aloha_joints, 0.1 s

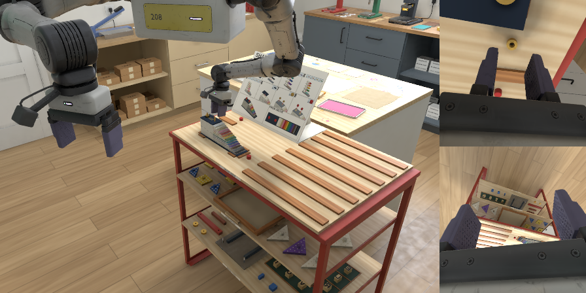R joints 86 2 -88 64 -95 89 -118, 594 57 438, 0 0 -100, 0 -100 0, 94. L joints -42 10 -91 78 -53 -72 76, -297 -32 87, 13 -8 -99, -55 -84 0, 37. Torso joints 627. Base. Camera 1046 479 757, -81 -31 -51, -34 94 -3
[-0.738, 0.179, -1.589, 1.355, -0.932, -1.258, 1.322, 0.39, 1.493, 0.036, -1.541, 1.123, -1.652, 1.562, -2.056, 1.00, 0.627, 0.000, 0.000, 0.000]

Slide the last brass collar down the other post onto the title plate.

[-0.721, 0.159, -1.583, 1.289, -0.926, -1.222, 1.363, 0.39, 1.493, 0.036, -1.541, 1.122, -1.652, 1.561, -2.056, 1.00, 0.627, 0.000, 0.000, 0.000]
